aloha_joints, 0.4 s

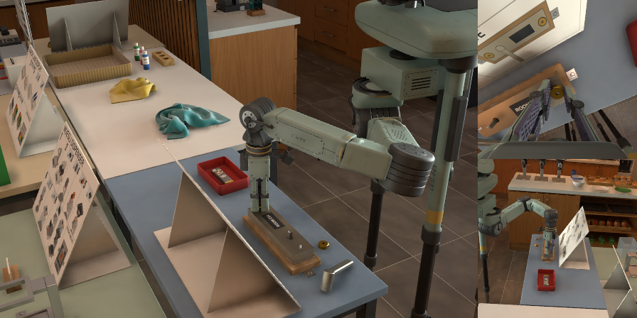R joints -75 97 75 129 75 97 144, 582 61 866, 0 0 -100, -33 -94 0, 23. Torso joints 589. Base. Camera 951 1172 1621, -24 -85 -47, -95 29 -4
[-1.310, 1.689, 1.314, 2.245, 1.317, 1.689, 2.512, 0.19, 0.589, 0.000, 0.000, 0.000]

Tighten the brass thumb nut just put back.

[-1.306, 1.679, 1.307, 2.251, 1.326, 1.706, 2.641, 0.13, 0.589, 0.000, 0.000, 0.000]
